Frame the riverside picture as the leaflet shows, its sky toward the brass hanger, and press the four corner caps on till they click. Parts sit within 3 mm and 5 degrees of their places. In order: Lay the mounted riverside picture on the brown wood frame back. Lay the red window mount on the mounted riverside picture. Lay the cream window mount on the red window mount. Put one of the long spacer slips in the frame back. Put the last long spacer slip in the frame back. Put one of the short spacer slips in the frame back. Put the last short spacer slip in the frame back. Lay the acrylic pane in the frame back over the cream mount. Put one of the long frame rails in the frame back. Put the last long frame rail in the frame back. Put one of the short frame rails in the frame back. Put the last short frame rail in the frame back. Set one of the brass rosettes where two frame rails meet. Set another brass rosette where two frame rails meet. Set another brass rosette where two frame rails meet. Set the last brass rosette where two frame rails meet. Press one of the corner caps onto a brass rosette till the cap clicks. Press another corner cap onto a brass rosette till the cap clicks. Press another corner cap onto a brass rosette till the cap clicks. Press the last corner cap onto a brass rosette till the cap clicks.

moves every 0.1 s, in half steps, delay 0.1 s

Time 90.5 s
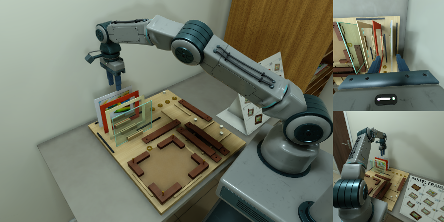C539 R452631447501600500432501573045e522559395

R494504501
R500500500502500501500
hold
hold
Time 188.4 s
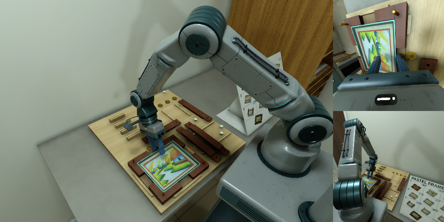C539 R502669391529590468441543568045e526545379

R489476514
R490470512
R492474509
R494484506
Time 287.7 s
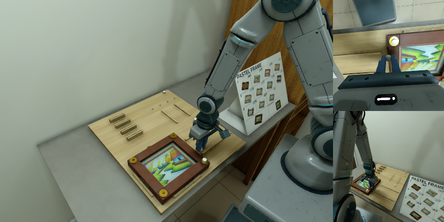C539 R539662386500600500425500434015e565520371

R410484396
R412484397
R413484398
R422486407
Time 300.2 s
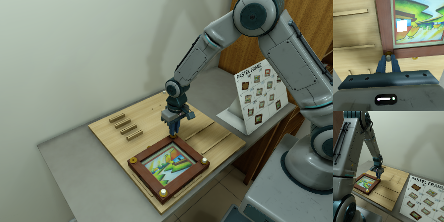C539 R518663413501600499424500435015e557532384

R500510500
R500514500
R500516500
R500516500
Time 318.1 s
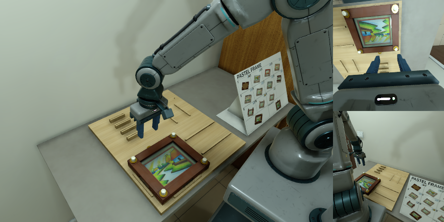C539 R493629379495600506425500434050e561514360

hold
hold
hold
hold
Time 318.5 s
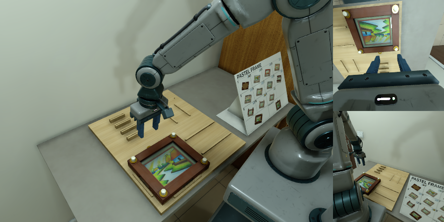C539 R493629379495600506425500434050e562514360

hold
hold
hold
hold
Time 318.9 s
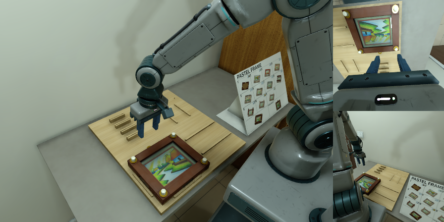C539 R493629379495600506425500434050e562514360

done
